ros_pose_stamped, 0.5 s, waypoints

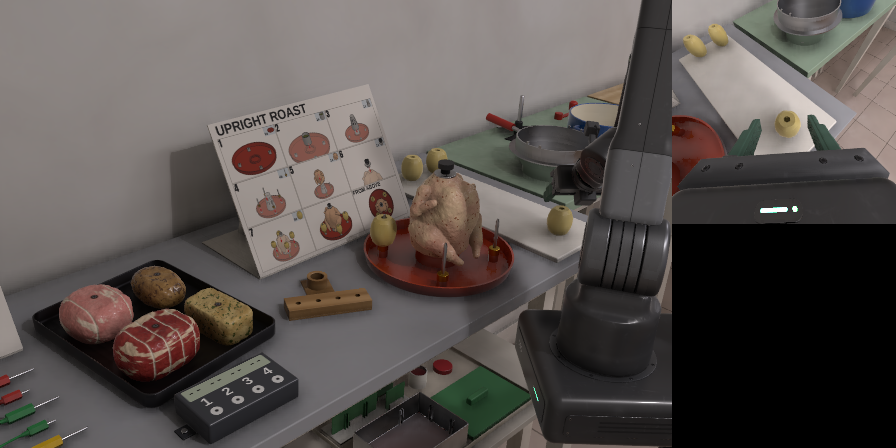R 29 -410 109, 5 -74 -67, -100 -6 0, 66. Camera 485 1054 763, 0 -89 -45, -100 -2 2
pose: {position: {x: 0.0292, y: -0.4103, z: 0.1092}, orientation: {x: 0.666, y: -0.626, z: 0.296, w: 0.277}}
gripper: {position: 0.0664}

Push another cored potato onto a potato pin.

pose: {position: {x: 0.0245, y: -0.4116, z: 0.1053}, orientation: {x: 0.666, y: -0.627, z: 0.295, w: 0.278}}
